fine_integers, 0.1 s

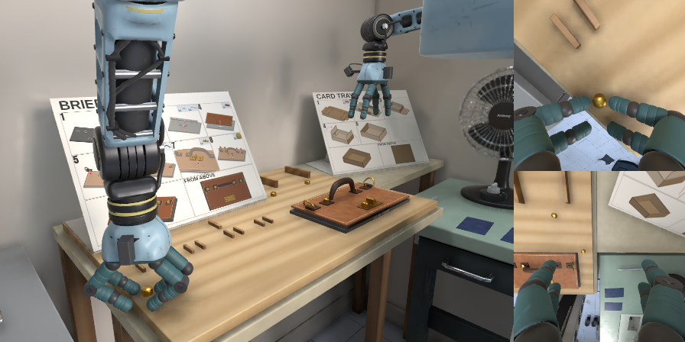R 394 -239 219, 0 1 -100, 1 -100 -1, 112, tips 19 -66 131, 19 66 131, -19 66 131, -19 -66 131. L 286 498 10, 0 0 -100, -64 -76 0, 19, tips 19 18 109, 19 -18 108, -19 -17 109, -19 17 108. Base. Camera -135 660 314, 72 -64 -26, -67 -74 -1
39355,-23918,21851,-31284,-153,-40,11170,1862,-6615,13092,1857,6555,13083,-1857,6604,13106,-1857,-6642,13126,28596,49751,1004,29468,-10762,4,1919,1858,1769,10850,1857,-1770,10839,-1857,-1741,10870,-1857,1732,10844,0,0,0

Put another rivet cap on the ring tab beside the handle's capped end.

39358,-23917,21858,-31286,-155,-37,11170,1861,-6675,13116,1857,6558,13079,-1857,6626,13072,-1857,-6691,13103,28614,49740,874,29465,-10770,-4,1141,1858,1367,10948,1857,-1370,10938,-1857,-1241,10870,-1857,1331,10944,2,0,1
